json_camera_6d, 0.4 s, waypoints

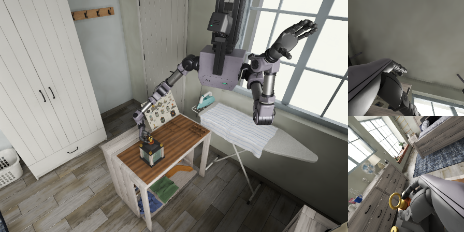R -196 200 1553, 81 55 -19, -57 67 -48, 16, tips 15 24 125, 22 65 126, 5 44 64, -12 42 56, -28 40 52. L 437 -267 674, 6 39 -92, -31 88 35, 96, tips 15 12 123, 26 -105 124, 5 -106 125, -16 -106 122, -40 -102 103. Base. Camera 1322, 0 -79 -61
{"right": {"position": [-0.196, 0.200, 1.553], "rotation": [0.139, -0.497, -0.856, -0.565, 0.670, -0.481], "gripper": 0.016, "thumb": [0.015, 0.024, 0.125], "index": [0.022, 0.065, 0.126], "middle": [0.005, 0.044, 0.064], "ring": [-0.012, 0.042, 0.056], "little": [-0.028, 0.040, 0.052]}, "left": {"position": [0.437, -0.267, 0.674], "rotation": [-0.948, -0.266, -0.177, -0.313, 0.883, 0.349], "gripper": 0.096, "thumb": [0.015, 0.012, 0.123], "index": [0.026, -0.105, 0.124], "middle": [0.005, -0.106, 0.125], "ring": [-0.016, -0.106, 0.122], "little": [-0.040, -0.102, 0.103]}, "base": [0.000, 0.000, 0.000]}

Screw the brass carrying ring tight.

{"right": {"position": [-0.196, 0.200, 1.553], "rotation": [0.139, -0.498, -0.856, -0.565, 0.670, -0.481], "gripper": 0.027, "thumb": [0.015, 0.017, 0.125], "index": [0.023, 0.075, 0.126], "middle": [0.005, 0.044, 0.073], "ring": [-0.012, 0.040, 0.065], "little": [-0.027, 0.038, 0.059]}, "left": {"position": [0.437, -0.267, 0.674], "rotation": [-0.948, -0.266, -0.177, -0.313, 0.883, 0.349], "gripper": 0.096, "thumb": [0.015, 0.012, 0.123], "index": [0.026, -0.105, 0.124], "middle": [0.005, -0.106, 0.125], "ring": [-0.016, -0.106, 0.122], "little": [-0.040, -0.102, 0.103]}, "base": [0.000, 0.000, 0.000]}
